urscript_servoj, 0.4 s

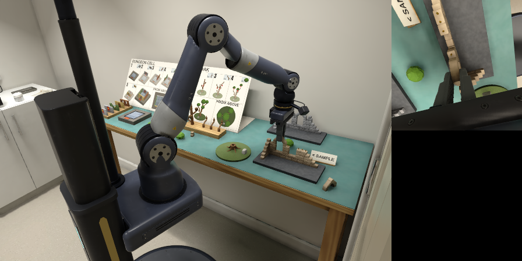R joints 18 36 81 1 62 59, 514 -143 99, 0 1 -100, -97 -23 0, 13. Torso joints 461. Base. Camera -256 -647 598, 53 72 -46, 78 -62 -7
servoj([0.3094, 0.6364, 1.4222, 0.0090, 1.0829, 1.0273])
rq_move(224)
set_torso([0.461])
set_base([0.000, 0.000, 0.0000])

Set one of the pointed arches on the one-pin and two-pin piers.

servoj([0.3085, 0.6403, 1.4207, 0.0086, 1.0813, 1.0284])
rq_move(185)
set_base([0.000, 0.000, 0.0002])
